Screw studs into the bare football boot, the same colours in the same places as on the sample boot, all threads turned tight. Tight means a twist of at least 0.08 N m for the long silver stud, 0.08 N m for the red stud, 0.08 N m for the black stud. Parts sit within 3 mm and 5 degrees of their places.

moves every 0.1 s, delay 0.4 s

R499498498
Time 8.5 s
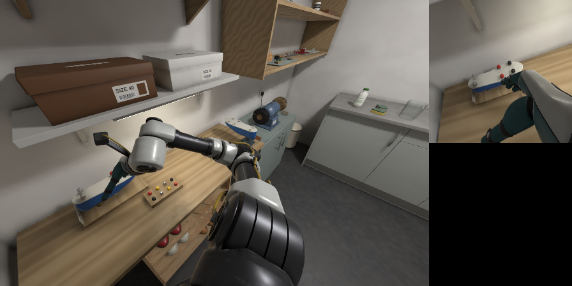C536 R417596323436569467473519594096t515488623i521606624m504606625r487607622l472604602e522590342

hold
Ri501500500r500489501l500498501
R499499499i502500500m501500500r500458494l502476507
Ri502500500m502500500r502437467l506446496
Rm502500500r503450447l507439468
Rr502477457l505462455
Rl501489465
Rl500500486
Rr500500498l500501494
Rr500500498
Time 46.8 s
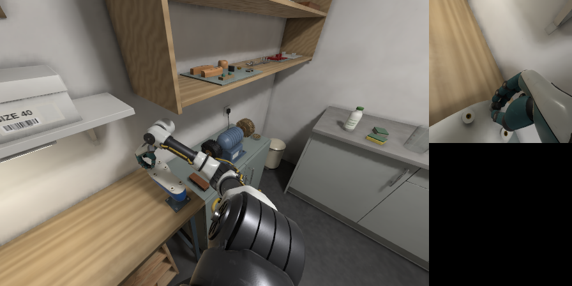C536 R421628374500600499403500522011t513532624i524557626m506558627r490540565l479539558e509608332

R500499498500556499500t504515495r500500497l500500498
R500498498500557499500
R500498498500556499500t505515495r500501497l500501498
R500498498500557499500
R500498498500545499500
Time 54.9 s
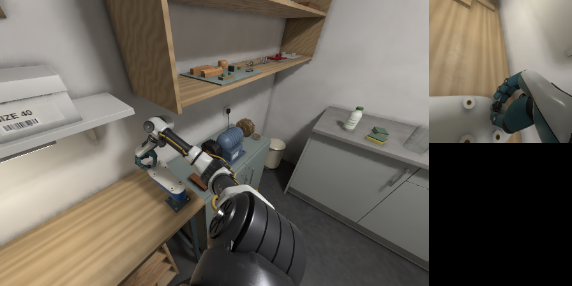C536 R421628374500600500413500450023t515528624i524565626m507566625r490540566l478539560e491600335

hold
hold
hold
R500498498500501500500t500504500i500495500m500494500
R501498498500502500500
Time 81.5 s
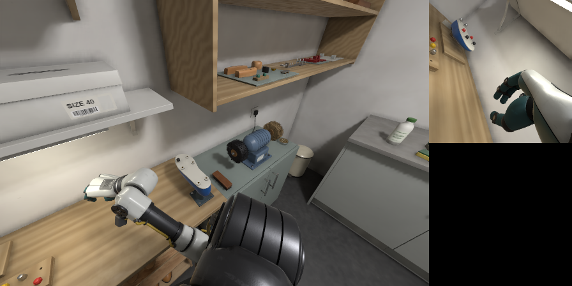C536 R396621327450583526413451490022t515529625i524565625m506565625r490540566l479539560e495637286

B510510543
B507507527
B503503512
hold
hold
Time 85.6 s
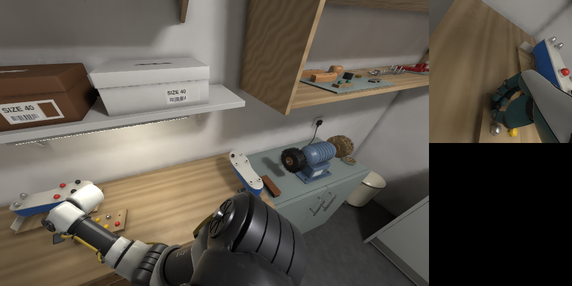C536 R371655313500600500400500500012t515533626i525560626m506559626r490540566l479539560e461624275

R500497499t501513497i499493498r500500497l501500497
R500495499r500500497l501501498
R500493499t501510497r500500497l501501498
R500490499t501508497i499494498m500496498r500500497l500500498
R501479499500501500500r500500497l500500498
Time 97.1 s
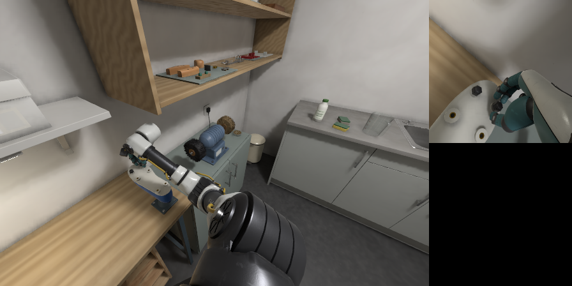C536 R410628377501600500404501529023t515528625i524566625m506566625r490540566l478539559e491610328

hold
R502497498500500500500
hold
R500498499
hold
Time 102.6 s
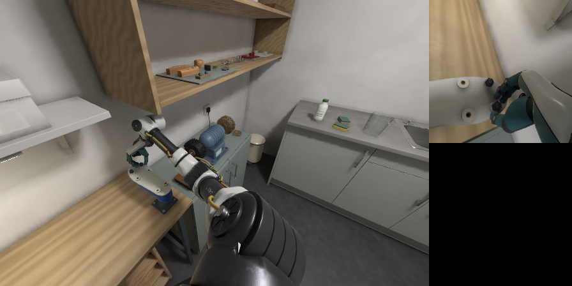C536 R410628377500600499404499471023t515528624i524565625m507566625r490540566l479540559e485602332

R501498499500501500500t500505500i500495500m500495500
R501498499500503500500
R501498499501504500500i500494500m500495500
R501498498501507500500t500499500i500494500m500494500
R501499498500523500500t500499500i500494500
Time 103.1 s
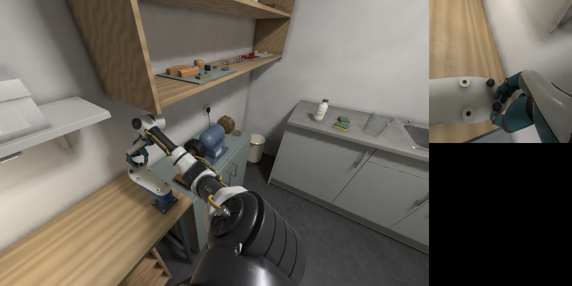C536 R410628377500600499404499471022t515528624i524565625m507566625r490540566l479540559e485601332

R501499499500540500500i500499500m500494500
R501499498500550500500t500506499i499497499m500498499
R501499498500554500500t501513497i499495498m499496497r500500497l500500498
R501499498500555500500t502517495i498493497m499493495
R500498498501557500500t503515495r500500497l501500497
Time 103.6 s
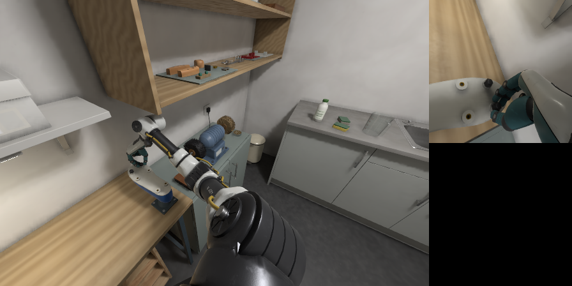C536 R410628377500600499400500494013t515530625i524558626m507558626r490540566l479540559e491607330

R500498499501558499500t503515495i498492497m500491496r500500497
R500498499501558499500l501501498
R500498499500558499500i499493498m499490496r500500497l500500498
R500498498500558499500
R501498498500558499500t505516496i499494498r500501497l500500498
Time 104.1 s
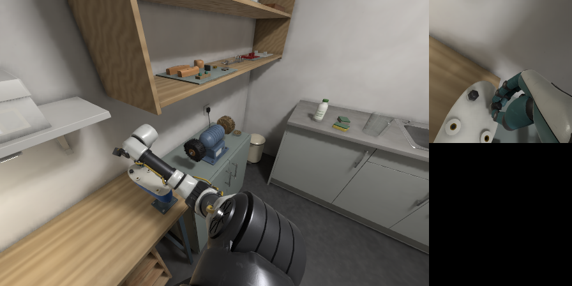C536 R410628378498600499438499578011t514533624i523557625m506559626r490540563l479540557e481618316

R500498498500557499500
R500498498500552498500t505515496i499495498r500501497l500501498
R500497498500544499500l500501498
R500498498500538499500t505516495i498494498r500501498
R501498498500528500500l500501499
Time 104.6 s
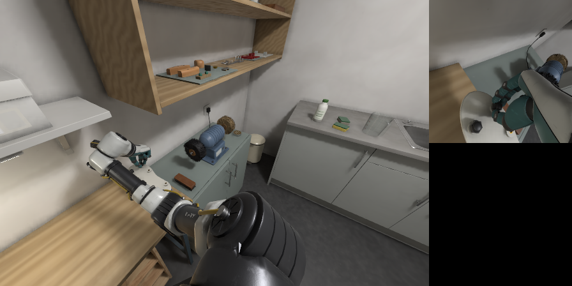C536 R410628378498600500533500594010t514532624i524556625m506558626r490541559l479540553e459608307

R501497498500514500500r500502499
Rt504513496i499495498
Rt504511497i499496499m500491496
hold
Rt504513496i499495498m499490495
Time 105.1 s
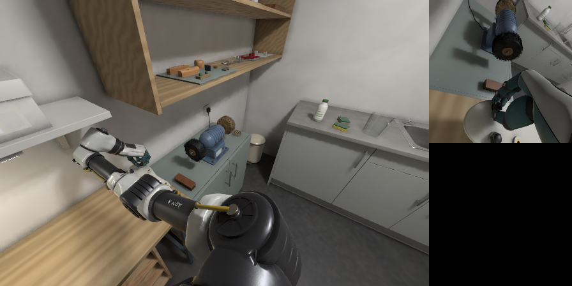C536 R410628378500600501584500554010t514533624i524556625m506559626r490542556l478542551e448592310

R500498498t503511497i499495498m499491495
hold
R501497498t503512496m499490495
Rm499491496
R501497498
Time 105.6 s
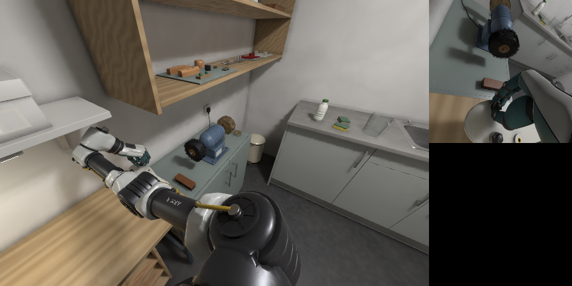C536 R410628378500600501585499553010t515533625i524556625m506559626r490543556l478542551e448591309

Rt503511497m500492496
hold
Rt502507498i499497499m500494497
R501497498500499500500t500502500i500499500m500498500
R501497498500498500500t500499500i500501500m500501500
R501497498500497500500t500497500i500503500m500504500
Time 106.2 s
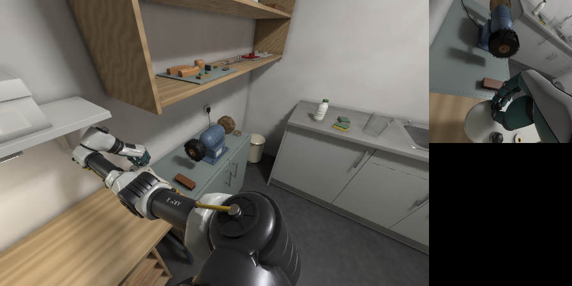C536 R410628378500600501585500553010t515533624i524557626m506559626r490543556l478542551e448592309

R501498498500493500500t500495499i500506499m500506499
R501498498500480500500t500495499i500508499m500506499r500499502l500500503
R501498499500467500500t500498500i500506500r500498506l500499504
R501498499500458500500i500502500m500501500r500498504l501498506
R501499499500451500500t500501500r500498506l501499503
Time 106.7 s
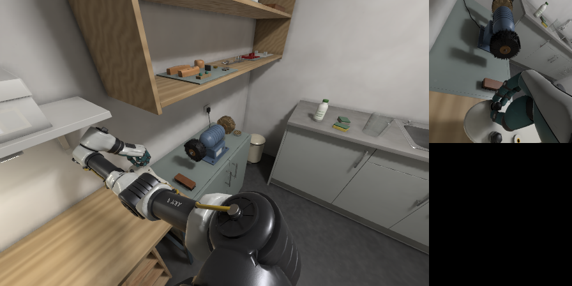C536 R410628378500600501582500557017t515530624i524560626m506562626r490543556l478542551e449594309

R501499498500446500500t500501500r500499505
R501498499500444500500l500500502
R501498499500443500500m501500500
R500498499500443500500r500500501
R500498498500443501500
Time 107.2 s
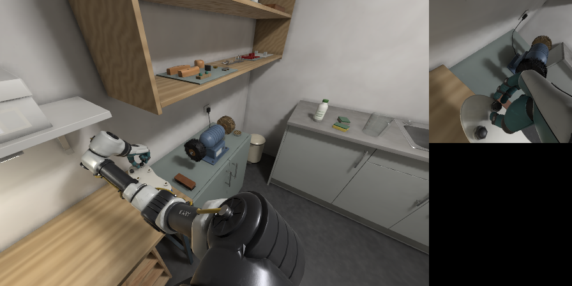C536 R410628378500600500520500598023t515528624i524565625m506566625r491540563l479540556e463612307

R500498498500443501500l500499501
R501498498499443501500
R501498499499444500500
R501497500499445500500
R500497499499447501500
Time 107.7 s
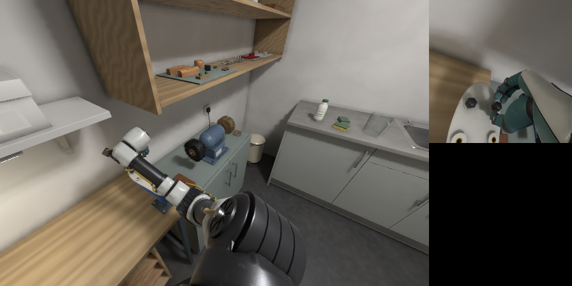C536 R410628378500600501428500569023t515528624i524565625m507565625r490540566l478540559e486617320

R500497499498451501500
R500497499498468501500
hold
R501498498500498500500
hold
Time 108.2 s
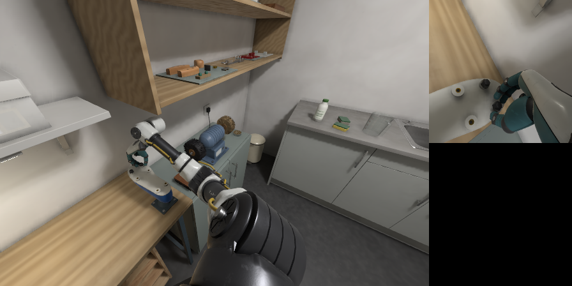C536 R410628377500600500402500482023t515528624i524565625m507565625r490540566l478539559e487604332

hold
hold
hold
R500499499
hold
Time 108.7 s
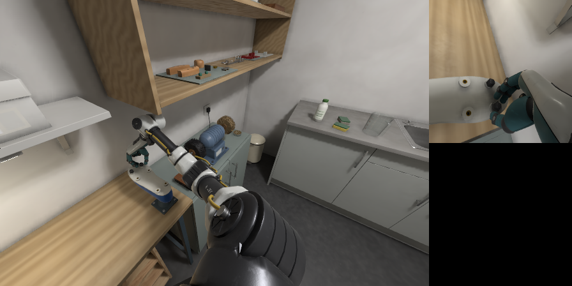C536 R410628377500600499404500471023t515528624i524565625m507565625r490540566l478539559e485602333

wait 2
R501498498500501500500t500504500i500496500m500495500
R501498498500503500500
R501498499500504500500t500504500i500496500m500495500
R501498499500507500500t500504500i500496500m500495500
R501499499500522500500i500496500m500495500
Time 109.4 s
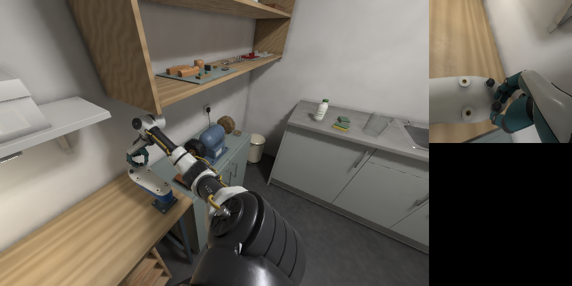C536 R410628378500600499404499471022t515528624i524565625m507565625r490540566l478539559e485602332

R501499498501540500500t500499500i500495500m500499500
R501499498501551500500t500504499i499499500m499498499
R500499498500554500500t501510497i499497498m499496497r500500498l501500498
R500499498500555500500t502515495i498495497m499493496r500500497
R499498498501556500500m500494497l501501497
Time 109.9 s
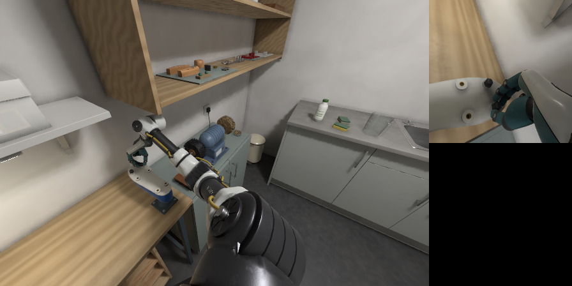C536 R410628378500600499400500494012t515532625i524560626m507558626r490540566l478539559e491607330

R499498498501557500500t503514496r500500497
R500498499500557499500m500493497r500500497l501500498
R500498499500557499500t504514496l500500498
R499498499500558499500r500500497l500500498
R499498498501558499500
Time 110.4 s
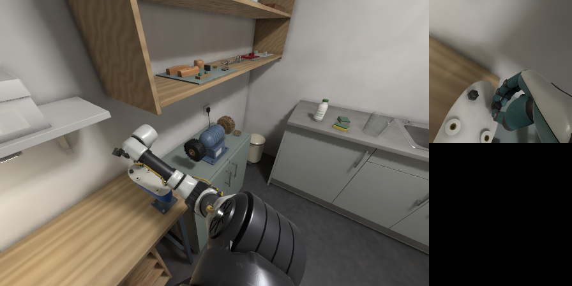C536 R410628378499600500438499579011t513533624i523559625m506559625r491540563l479540557e481618316

R500498499500557499500r499501497l500501498
R500498498500551499500
R500497499500544499500
R500498499500539499500r500501499l500501498
R500497499500529500500
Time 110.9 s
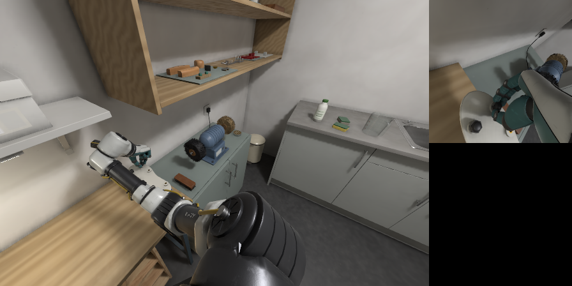C536 R410628378499600501533500594011t514533624i523559624m507559625r491540559l479540554e458609307

R501497498500514500500
Rt506514496m499491497r500501499
hold
hold
R500498499500499500500t503510497i500496499m500494497r500501500
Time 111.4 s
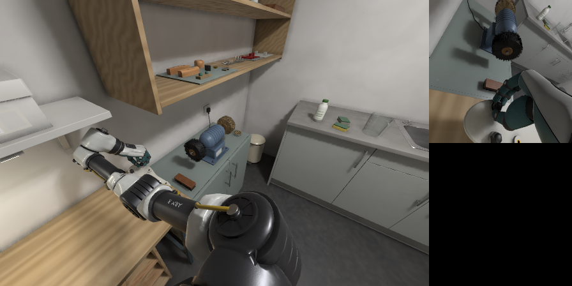C536 R410628378500600501585499553011t513534624i523559624m507560626r490541557l478542551e448592310

R500498500500498500500t500503499i500498499m500499499r499500500
R500498500500496500500t499498500i500501500m500502500r500499500
R500498500500493500500t499496500i499503500m500505500r500499500
R501498499499481500500t499496500i500504500m500505500
R501498499499467500500i500503500
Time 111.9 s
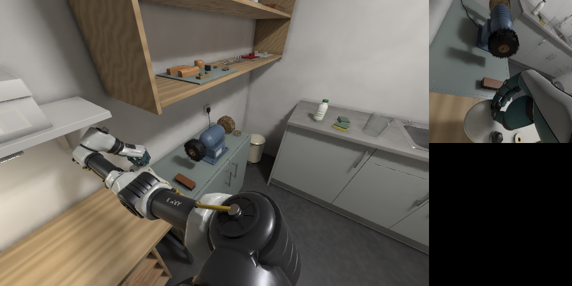C536 R410628378500600501585499553011t515534624i524560625m506558626r490542556l478542551e448592310

R502498498500457500500i500501500m500503500r500500501l500500501
R501498498500450500500t501499500r500499504l500499501
R501498498500445500500i500501500l501498505
R501498499500444500500r500499507l500499503
R501498499500443501500l501499506
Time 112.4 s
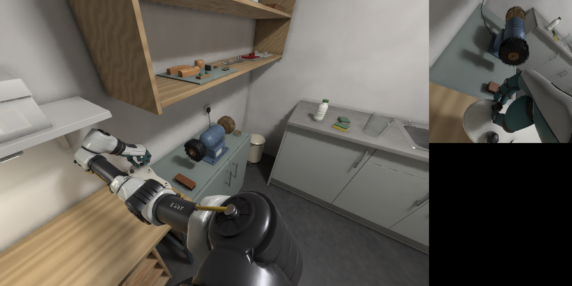C536 R410628378500600500562500578020t514529624i523564625m506564626r490542556l478542551e456605307

R500498499500443501500r500500504
R500498498500443501500r500500502l501499504
R500498498500443500500l500500502
R500497498499444500500r500500501l500500501
R500497499499445501500
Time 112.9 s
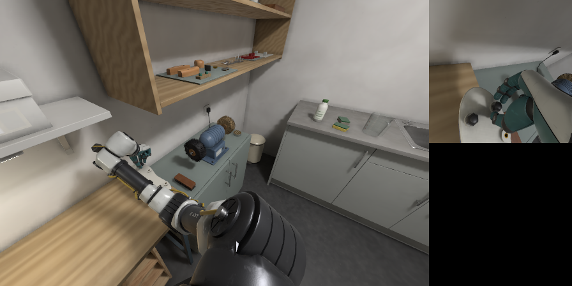C536 R410628378500600500470500595022t515528624i523565625m506566626r490540564l479540557e477618313

R501497499499445501500
R501498500499447501500
R500497499498451501500
R500497499498468501500
R500497498
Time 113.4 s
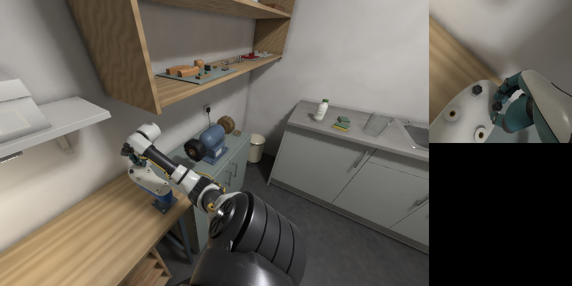C536 R410628377500600501404500527022t515528624i523565625m506566626r490540566l479539559e491609329

R501498498500498500500
hold
hold
hold
R500498499500502500500t500504500i500497500m500494499
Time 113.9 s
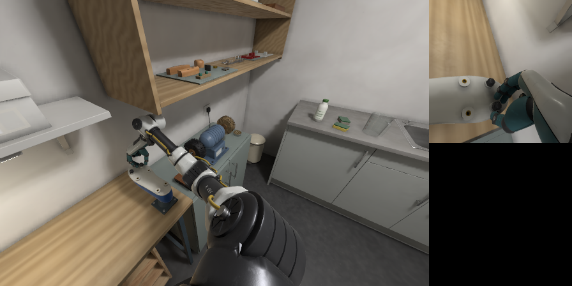C536 R410628377500600499404499471022t515528624i523565625m506566626r490540566l479539559e486602332

R500498498500503500500
R501498498500503500500t500504500m500495500
R501498498500507500500t500499500i500497500m500496500
R501499499500523500500t501499500i500497501m500496501
R501499498501540499500i500497501m500495500
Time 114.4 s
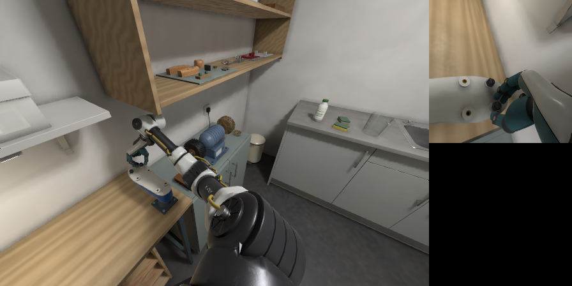C536 R410628378500600499404499472018t515530624i523563625m506563625r490540566l479539559e486602332

R501499498501550500500i500496500m501500500
R501498498500553500500t500503499i500498499m500497498
R501499499500556500500t501509498i500497498m500495497r500500499l500500499
R501499499501557500500t501513496i499495497m499492496r500500497l500500497
R500498498501558500500t502514496i499493498m499492497l501500497
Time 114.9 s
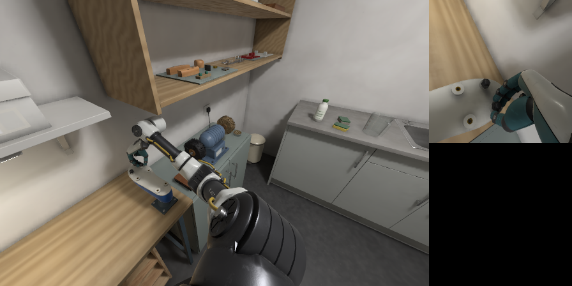C536 R410628377500600500401500511015t515530624i524559626m506558627r490540566l479539559e492610328

R500498498500558499500i499494498r500500497
R500498498500557499500r500500497l501501498
R500498498500557499500l500500498
R500498498500557499500r500500497l500500498
R500498498500557499500m500492496r500500497l500500498
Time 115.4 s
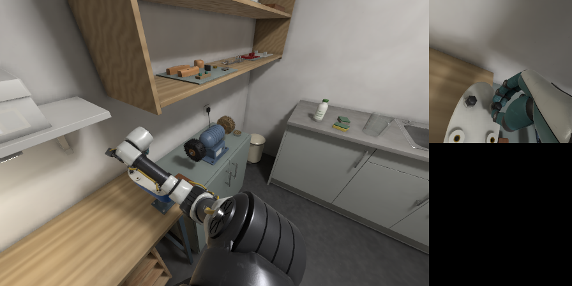C536 R410628378498600500455499589010t514532624i524558625m506557625r490540563l479539557e476618313

R500498498500551499500
R500498498500544499500r500501498l500501498
R500498498500539499500
R500498498499528500500
R500498498499514500500t504513496r499501499l500501499
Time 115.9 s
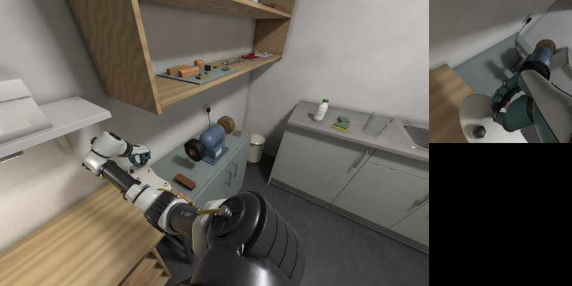C536 R410628378499600501551500586010t514532624i524557625m506557626r490540559l479540554e455605307

hold
hold
Rt504512497r500501499
R500497499500499500500t502505499i499497499m500496498
R500497499500498500500t500499500i500501500m500501500r500499500
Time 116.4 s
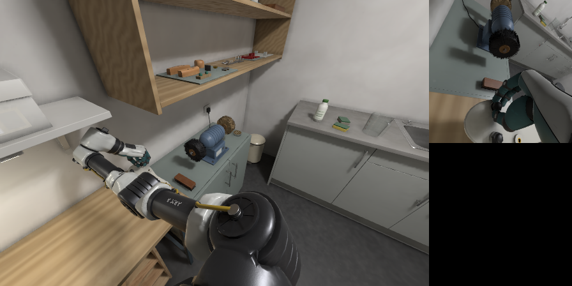C536 R410628378500600501585499553010t513533624i524557625m506558626r490541557l478541552e447591310

R500498499500496501500t500498500i500502500m500503500r500499501
R501498499500493501500t500496500i500504500m500505500
R501498499500482500500t500496500
R501498499500470500500t500498500i500503500m500504500r500500501l500499501
R502499498500461500500t501500500i500503500m500503499r500500502l500499504
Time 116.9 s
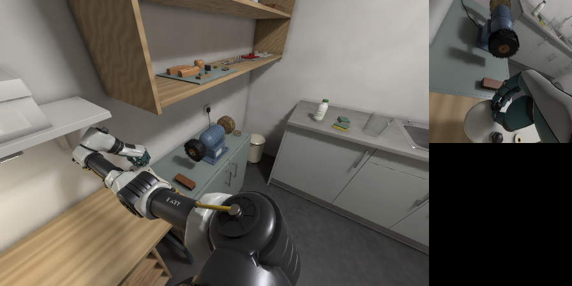C536 R410628378500600501584499554013t514532624i524559625m506559626r490541557l478542551e448592309

R502498498500453500500r500501504l500499503
R501498498500446500500r500500504l501498503
R501498499500443500500l501498503
R501498499500443500500r500500502l501499503
R500498499500443500500r500500502
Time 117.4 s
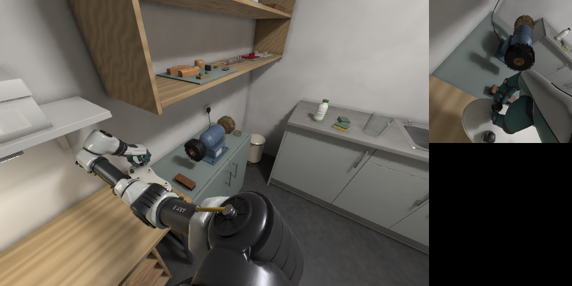C536 R410628378499600500551500586021t514529624i524564625m506565625r490541559l478540554e458608307

R500498499500443501500r500500502l500500502
R500498498500443501500r500500502
R500498498499443501500r500500502
R500498498499444500500l500501501
R501498499499445500500r500499501
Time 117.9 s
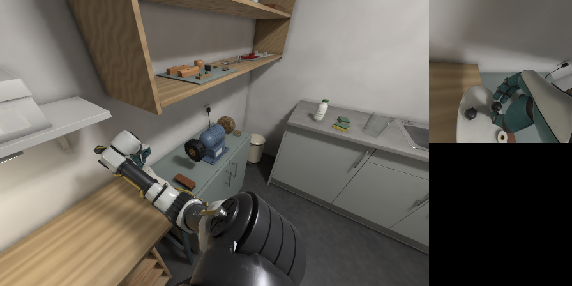C536 R410628378500600500455500589022t514529624i524565625m506566625r490541563l479539558e480618315

R500497499499446501500
R500497500498450501500
R500497499498464501500
R500497498
hold
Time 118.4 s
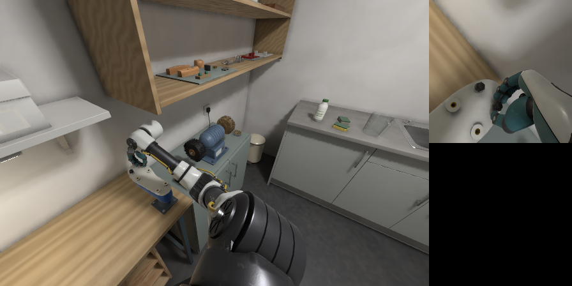C536 R410628377501600501401501512022t514529624i524565625m506566625r490540566l478539559e490607330

R502497499500500501500
Rt501499500
R501498499500500500500
Rt500503500i500497500m500496500
R500498498500502500500
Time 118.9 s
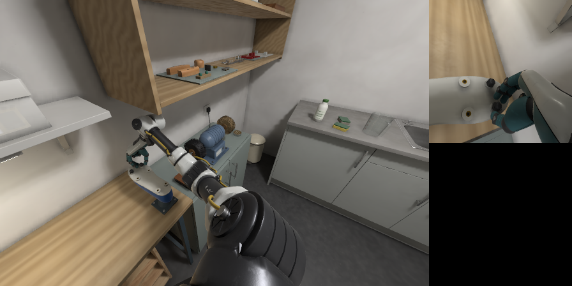C536 R410628377500600499404500471022t514529624i524565625m506566625r490540566l478539560e486602332

R500498498500503500500i499497500m500496500
R501498498500504500500t500498500i499496500m500495500
R501498498500511500500
R501499499501528499500i500496500m500495500
R501499499501544499500i500496500m501500500
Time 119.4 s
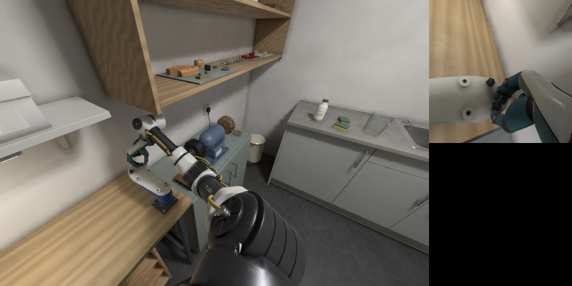C536 R410628377499600499404499472017t515530624i524562625m506562625r490540566l478539560e486602332

R501499498500552500500t500502500i500501500m500499499
R501499498500554501500t501507499i499499499m500497498r500500499l500500499
R501499499501556500500t501512497i499497498m499493497r500500497l501500497
R501498499501556499500t501512497i499494498m499492497
R500498499500557499500r500500497l501501497
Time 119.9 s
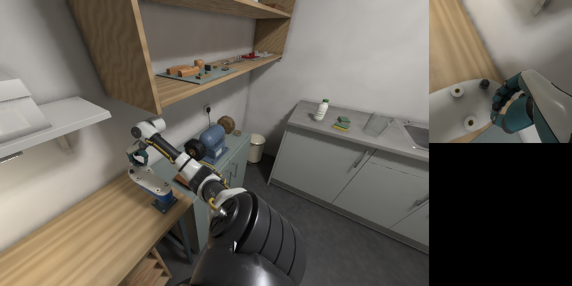C536 R410628378500600499402500517016t515528624i524558625m507559626r490540566l478539560e492610328

R501498499500557499500i499494498r500500497l501500498
R501498498501558499500t501511496m500493497l500500498
R501498498501557499500r500500497l500500498
R501498498500557499500l500500498
R501498498500556499500t501511497r500501497l500501498
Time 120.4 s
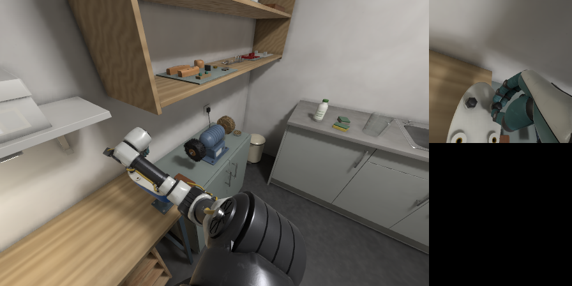C536 R410628378499600499460500592010t515533624i524558625m505558625r490540562l479540556e475617312

R500498498500550499500
R500497498500542499500
R500498498500536500500r499501499l500501498
R501498498500524500500
hold
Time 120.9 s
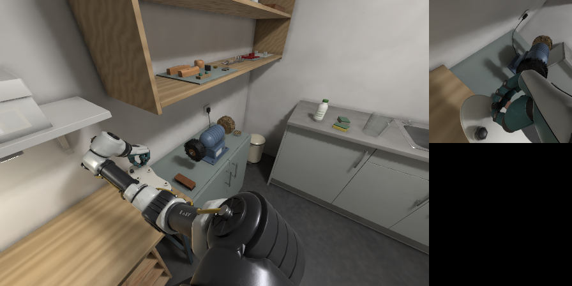C536 R410628378499600501555500583010t515533623i524558625m506558625r490540558l479540553e454603308

Rt503511497r500501499
hold
hold
R501498498500499500500t501506498i499497499m500496498
R501498498500498500500t500501500i500499500m500499500
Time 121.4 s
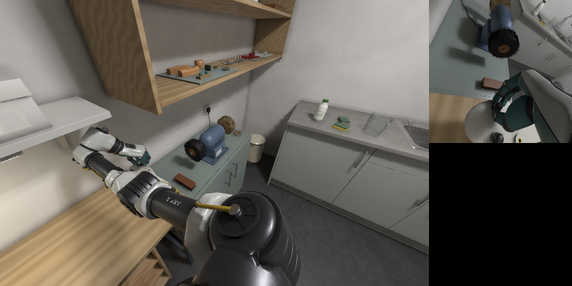C536 R410628378501600501585499553010t514533623i524558625m506558625r490541557l478542551e448591310

R500498498500497501500t500498500i500502500m500502500
R501498498500494501500t499496500i500504500m500504500
R501498499500482500500
R501498499501469500500t500499500
R501498499501460500500m500501500
